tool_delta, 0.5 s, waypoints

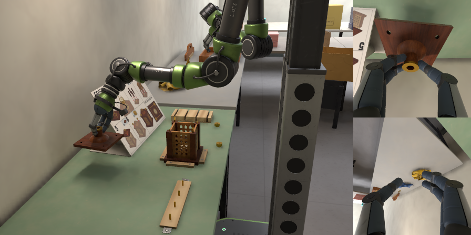R 184 338 1809, -14 87 48, -90 9 -43, 40, tips 0 -29 146, 12 28 147, -12 28 147. L -298 493 1109, -35 93 14, -36 0 -93, 21, tips 0 19 144, 12 -20 146, -12 -20 146. Base. Camera 1441, -1 38 93, 100 3 0

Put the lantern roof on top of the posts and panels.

R500500500t500500500i500500500m500500500 L524505385498501493485t500489496i500508497m500511497 B500500500
